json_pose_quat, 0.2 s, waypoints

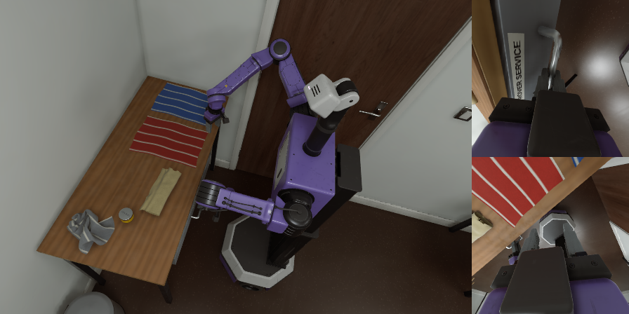R 458 -254 281, 0 0 -100, -50 -87 0, 51. L 417 67 31, 58 0 -81, -81 0 -58, 12. Base. Camera 302 655 1365, 0 -58 -82, -97 -20 14
{"right": {"position": [0.458, -0.254, 0.281], "rotation": [0.000, 0.966, -0.259, -0.002], "gripper": 0.051}, "left": {"position": [0.417, 0.067, 0.031], "rotation": [0.215, -0.672, 0.675, -0.216], "gripper": 0.012}, "base": [0.000, 0.000, 0.000]}

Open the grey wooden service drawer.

{"right": {"position": [0.458, -0.253, 0.281]}, "left": {"position": [0.376, 0.067, 0.030], "rotation": [0.216, -0.671, 0.676, -0.215], "gripper": 0.009}}
